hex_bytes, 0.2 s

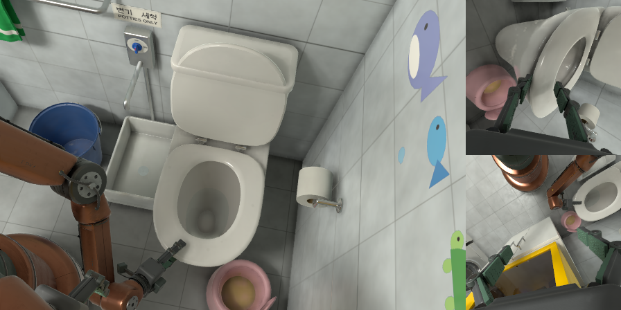R -178 705 23, 0 100 0, 41 0 91, 138. L -60 1318 293, 48 61 63, 36 -79 49, 54. Camera 1770, 8 89 44, 100 -9 0

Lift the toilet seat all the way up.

80080180080080080000080C92F71A7957E47AE9CD
